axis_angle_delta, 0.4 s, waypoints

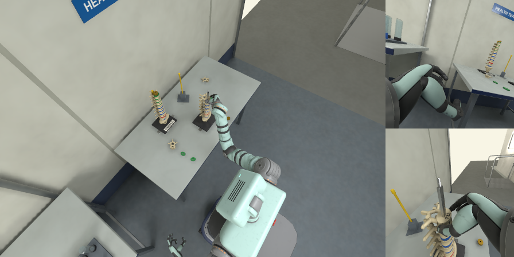R 596 -483 1005, 74 -1 -67, -2 -100 0, 23, tips 13 15 104, 13 62 105, 5 38 53. L 296 269 764, 37 -85 -39, -93 -31 -20, 34, tips 13 -7 93, 13 -72 93, 5 -37 62. Base. Camera 200 171 2056, 30 -35 -89, -81 -59 -4

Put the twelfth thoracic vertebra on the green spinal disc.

right position: 0.0 0.0 0.0; rotation: -0.64 0.74 0.20 0.2; gripper: 5.9; thumb: 0.0 -2.4 0.0; index: 0.0 2.6 -0.1; middle: 0.0 -0.1 0.8
left position: 0.0 0.0 0.0; gripper: 3.4; thumb: 0.1 0.0 0.0; index: 0.0 0.0 0.0; middle: 0.0 0.0 0.0
base: 0.0 0.0 0.0
